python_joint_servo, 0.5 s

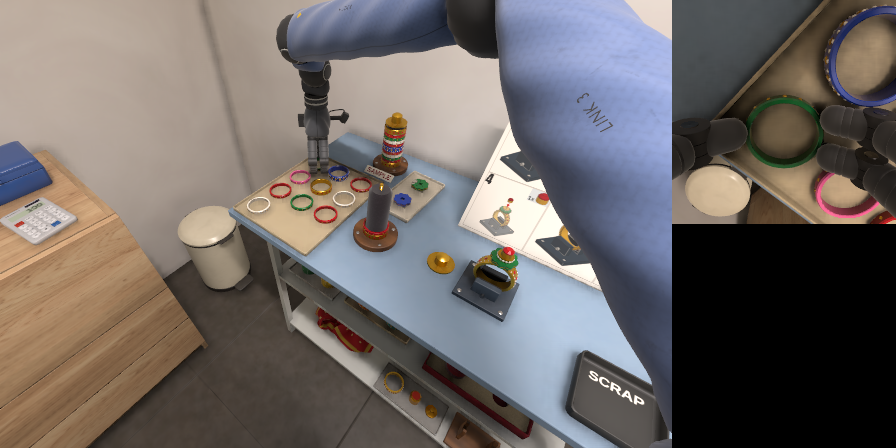R joints 109 -17 -124 56 -66 37 -33, 861 287 10, -1 0 -100, -95 -33 1, 50, tips 0 -38 160, 15 34 161, -15 35 161. Torso joints 512. Camera 135 23 531, 68 20 -71, 28 -96 0
arm.servo_j([1.907, -0.298, -2.170, 0.979, -1.143, 0.652, -0.582])
arm.gripper.move(0.050)
arm.move_thumb(0.000, -0.038, 0.160)
arm.move_index(0.015, 0.034, 0.161)
arm.move_middle(-0.015, 0.035, 0.161)
torso.move(0.512)

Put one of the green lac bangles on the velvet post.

arm.servo_j([1.912, -0.300, -2.170, 0.977, -1.148, 0.660, -0.585])
arm.gripper.move(0.044)
arm.move_thumb(0.000, -0.035, 0.161)
arm.move_index(0.015, 0.032, 0.159)
arm.move_middle(-0.015, 0.033, 0.161)
